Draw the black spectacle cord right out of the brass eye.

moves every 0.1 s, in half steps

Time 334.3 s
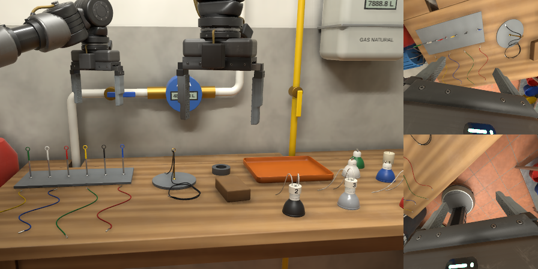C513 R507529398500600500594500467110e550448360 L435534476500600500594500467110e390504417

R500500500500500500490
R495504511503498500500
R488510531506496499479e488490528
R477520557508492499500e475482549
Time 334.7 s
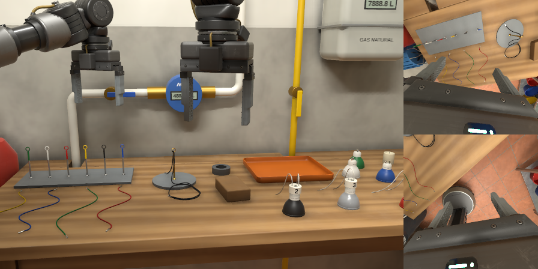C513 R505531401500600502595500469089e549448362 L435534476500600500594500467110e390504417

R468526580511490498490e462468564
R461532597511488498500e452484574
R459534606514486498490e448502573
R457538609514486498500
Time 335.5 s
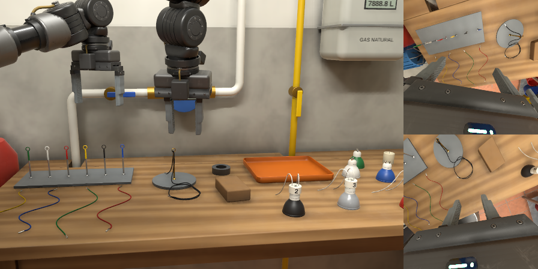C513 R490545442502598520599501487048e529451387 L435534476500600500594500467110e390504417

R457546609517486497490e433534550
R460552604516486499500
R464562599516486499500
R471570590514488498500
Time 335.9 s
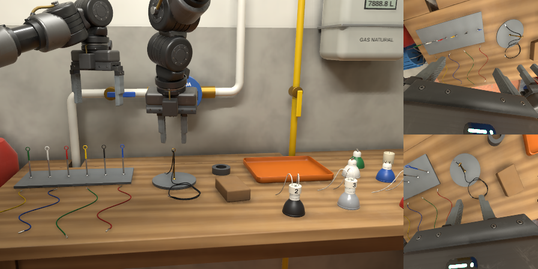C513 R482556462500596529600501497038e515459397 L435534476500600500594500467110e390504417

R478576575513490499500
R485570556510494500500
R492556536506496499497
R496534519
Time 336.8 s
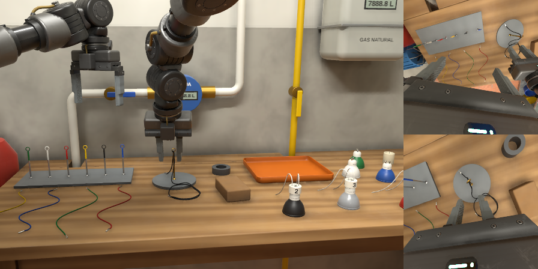C513 R480570473500594534600500501035e501472401 L435534476500600500594500467110e390504417

hold
R502512504
R503526510
R501540513
R500544517
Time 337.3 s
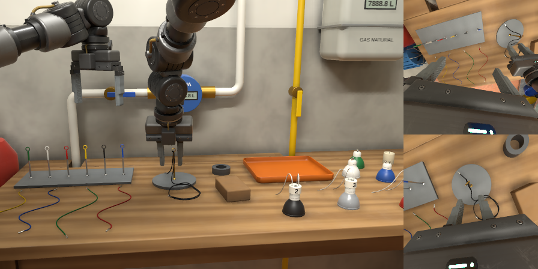C513 R480574474500594534600500501035e497475401 L435534476500600500594500467110e390504417

R503548517
R503544517
R502538514
R502528511
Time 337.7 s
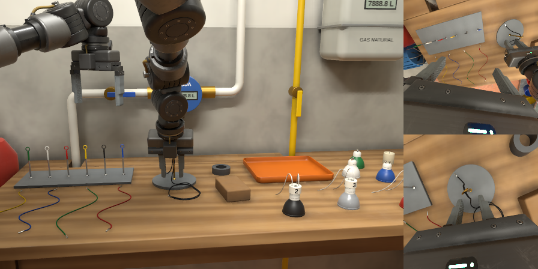C513 R480582477499594534600500501035e484484402 L435534476500600500594500467110e390504417

R501514506
hold
R502500501
R502500501500500500466
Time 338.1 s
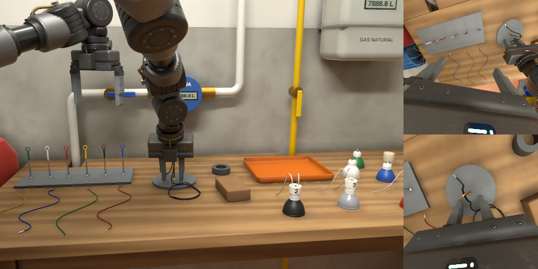C513 R481585478500594534600500501035e479487401 L435534476500600500594500467110e390504417

hold
hold
hold
hold
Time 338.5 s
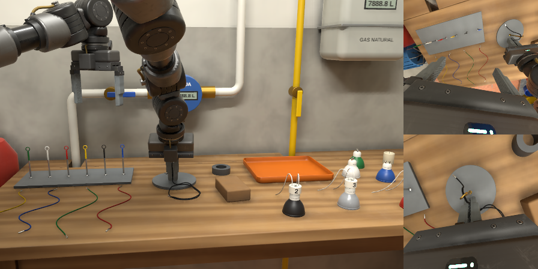C513 R481585479500594534600500501003e478487401 L435534476500600500594500467110e390504417

hold
hold
hold
R507488490
R517476480498500499500e586460500
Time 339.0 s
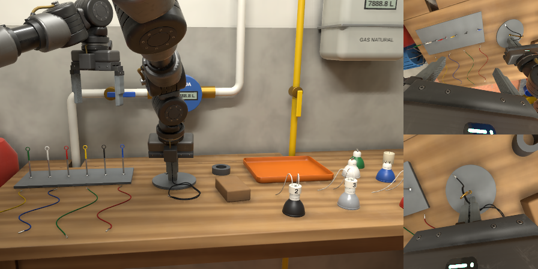C513 R481584478500594534600500501001e481486401 L435534476500600500594500467110e390504417

R529460469497502500500
R533456460494500501500
R535454454494500501500
R534460448493500500500
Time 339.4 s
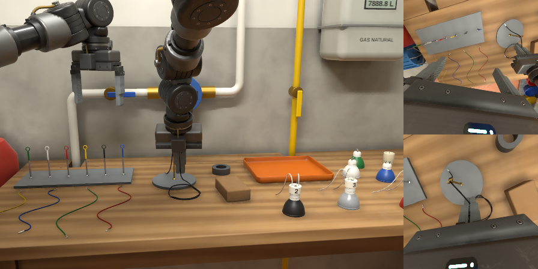C513 R487576471500595532600500501001e501476399 L435535476500600500594500467110e390504417

R536468442493500500500
R538476439493500500500
R540486437493500503500e566474469
R538492436493500503500
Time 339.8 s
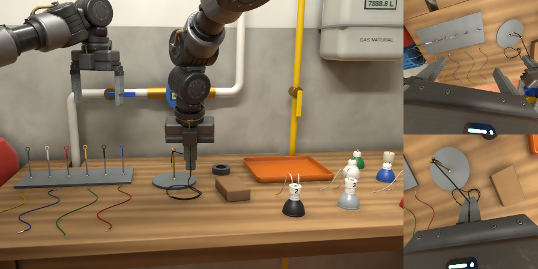C513 R494571459500596528600500500001e516470394 L435535476500600500594500467110e390504417

R536496432493500500500
R536498432493500500500
R533500435493500500500
R531500439
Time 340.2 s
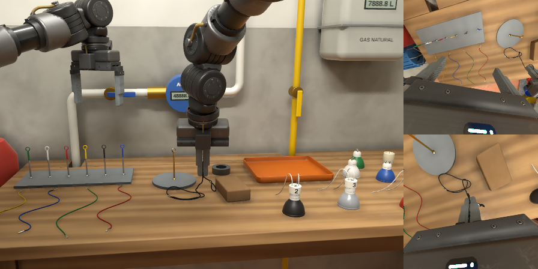C513 R500571448500597524600500500001e526468386 L435534476500600500594500467110e390504417

R526500450496500499500
R519500462496500499500
R509500480
hold
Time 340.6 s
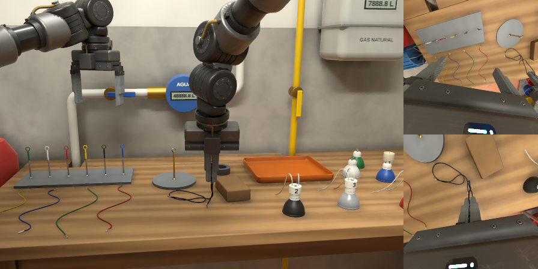C513 R505571439500598521600500500001e532467382 L435534476500600500594500467110e390504417

hold
R500500500
hold
hold
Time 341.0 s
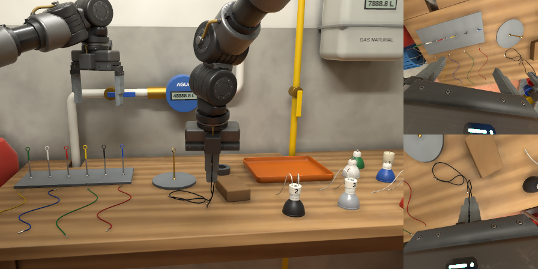C513 R505571438500598521600500500001e532467381 L435534476500600500594500467110e390504417

hold
hold
hold
hold
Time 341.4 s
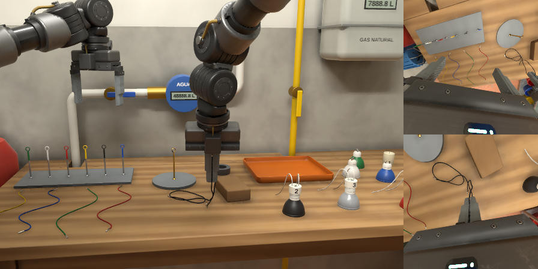C513 R505571438500598521600500500001e532467381 L435534476500600500594500467110e390504417

hold
hold
hold
hold
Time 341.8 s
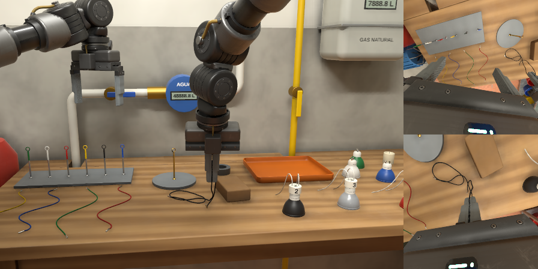C513 R505571438500598521600500500001e532467381 L435534476500600500594500467110e390504417

hold
hold
hold
hold
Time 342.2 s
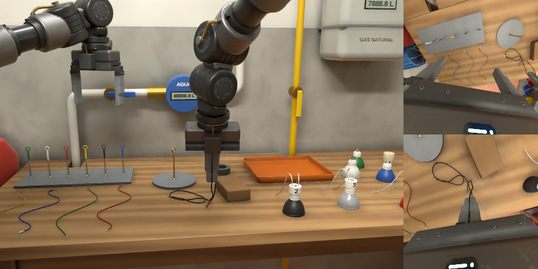C513 R505571438500598521600500500001e532467381 L435534476500600500594500467110e390504417

hold
hold
hold
hold
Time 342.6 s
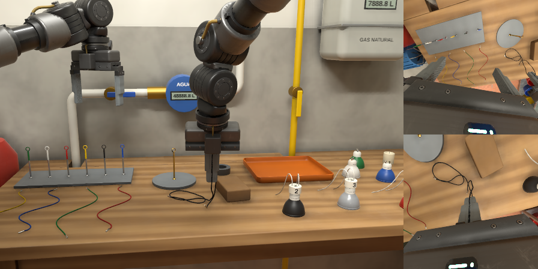C513 R505571438500598521600500500001e532467381 L435534476500600500594500467110e390504417

hold
hold
hold
hold
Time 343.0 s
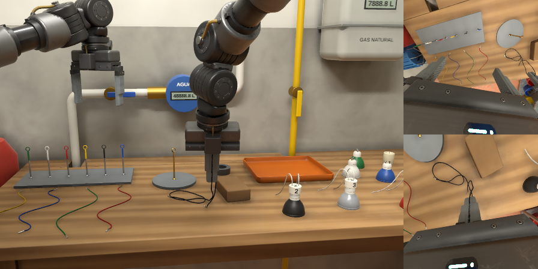C513 R505571438500598521600500500001e532467381 L435534476500600500594500467110e390504417

hold
R502512497
R502526494e496514499
R504542491e493522500
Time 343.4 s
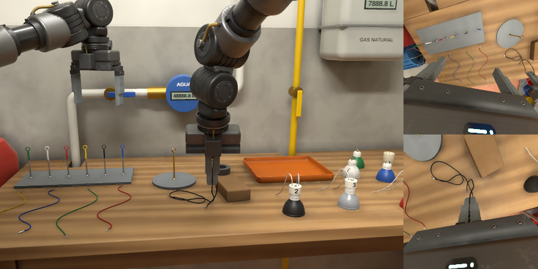C513 R505572438500598521600500500001e531468381 L435534476500600500594500467110e390504417

R504550491e491528499
R506554487
R505550489
R504540491
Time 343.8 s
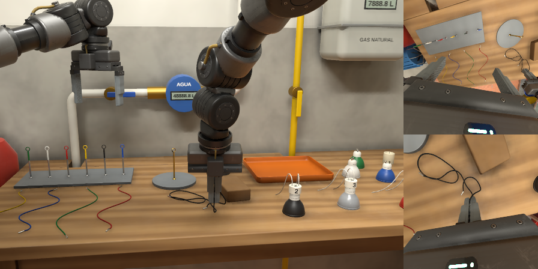C513 R507582436500598520600500500001e530474381 L435535476500600500594500467110e390504417

R502530494
R502516497
R500506500
hold
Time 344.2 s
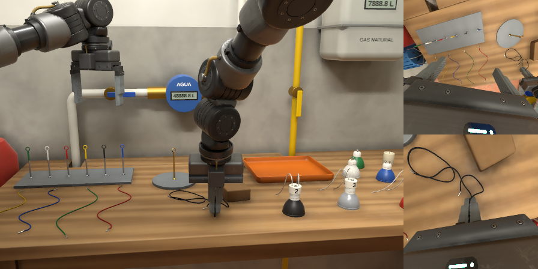C513 R507587435500598521600500500001e529477380 L435534476500600500594500467110e390504417

hold
hold
R501500498500500500540
R500500500500500500540
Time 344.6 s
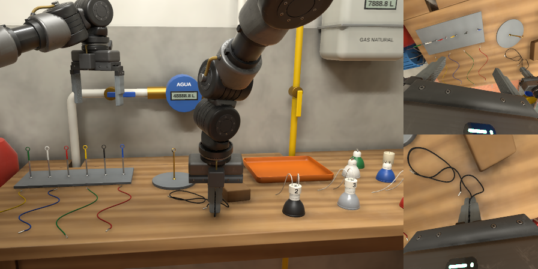C513 R507587435500598521600500500005e529477380 L435534476500600500594500467110e390504417

R500500500500500500540
hold
hold
hold
